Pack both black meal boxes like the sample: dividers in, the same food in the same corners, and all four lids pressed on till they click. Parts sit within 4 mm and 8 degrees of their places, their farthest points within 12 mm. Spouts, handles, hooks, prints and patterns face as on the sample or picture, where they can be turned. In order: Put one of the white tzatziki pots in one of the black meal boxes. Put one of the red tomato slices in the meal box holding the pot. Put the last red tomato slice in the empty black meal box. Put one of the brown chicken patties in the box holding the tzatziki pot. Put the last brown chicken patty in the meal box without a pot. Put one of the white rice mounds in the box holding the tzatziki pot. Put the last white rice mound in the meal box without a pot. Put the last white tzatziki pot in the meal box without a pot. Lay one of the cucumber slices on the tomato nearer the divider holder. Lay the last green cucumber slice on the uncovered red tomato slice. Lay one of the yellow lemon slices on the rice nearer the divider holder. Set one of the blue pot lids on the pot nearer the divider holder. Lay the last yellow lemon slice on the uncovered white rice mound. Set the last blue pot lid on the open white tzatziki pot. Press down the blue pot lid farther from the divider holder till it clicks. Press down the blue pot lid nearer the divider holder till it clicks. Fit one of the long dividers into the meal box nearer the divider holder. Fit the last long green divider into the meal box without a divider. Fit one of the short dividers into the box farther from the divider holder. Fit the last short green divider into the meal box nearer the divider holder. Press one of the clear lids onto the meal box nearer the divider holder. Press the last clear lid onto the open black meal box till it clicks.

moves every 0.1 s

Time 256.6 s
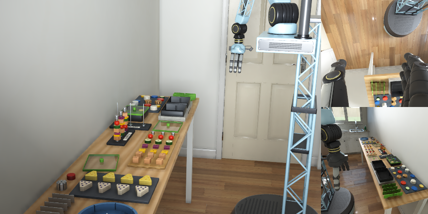C515 R640625992500600500468500405152t500408676i530590678m500590678r470590678e663447958

hold
B504500495
B513500483
B526499467
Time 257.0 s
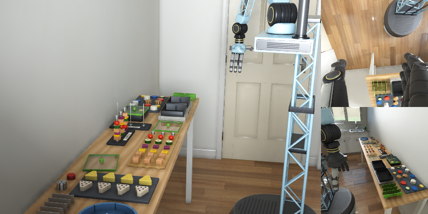C515 R642624995500600500464500407152t500408676i530590678m500590678r470590678e663447959

R499501501 B537498453
R500501502 B545498444
B549497440
B550497438
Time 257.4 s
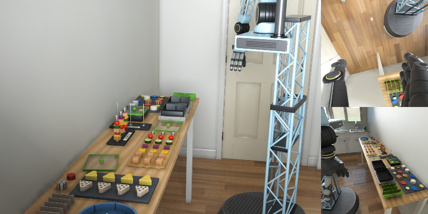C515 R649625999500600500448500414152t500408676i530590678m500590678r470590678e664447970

B546498442
B540498451
B530499462
B518499478
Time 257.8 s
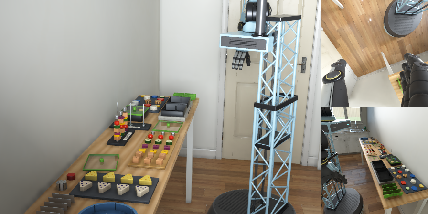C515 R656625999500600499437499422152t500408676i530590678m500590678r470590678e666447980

R500499498
R499499498
hold
hold
